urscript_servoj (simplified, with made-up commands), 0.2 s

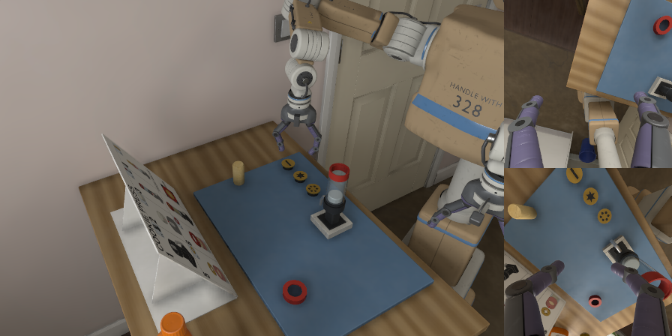R joints 128 62 -128 118 -79 14 24, 320 -409 249, 0 1 -100, -46 89 1, 67, tips 0 -42 146, 0 41 147. L joints 127 -5 -125 76 -62 45 -100, 427 78 328, 0 0 -100, 0 -100 0, 126, tips 0 75 146, 0 -74 147. Torso joints 742. Base. Camera 1100 98 978, -57 -50 -65, -64 76 -2
right: servoj([2.2413, 1.0864, -2.2324, 2.0554, -1.3801, 0.2427, 0.4104])
right: rq_move(120)
right: set_thumb([0.000, -0.042, 0.146])
right: set_index([0.000, 0.041, 0.147])
left: servoj([2.2143, -0.0895, -2.1737, 1.3191, -1.0810, 0.7768, -1.7374])
left: rq_move(0)
left: set_thumb([0.000, 0.075, 0.146])
left: set_index([0.000, -0.074, 0.147])
set_torso([0.742])
set_base([0.000, 0.000, 0.0000])

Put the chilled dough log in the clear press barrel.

right: servoj([2.2150, 1.1698, -2.2983, 1.9014, -1.3726, 0.1786, 0.1881])
right: set_index([0.000, 0.042, 0.147])
left: servoj([2.2142, -0.0905, -2.1742, 1.3184, -1.0813, 0.7772, -1.7377])
set_base([0.000, 0.000, -0.0001])
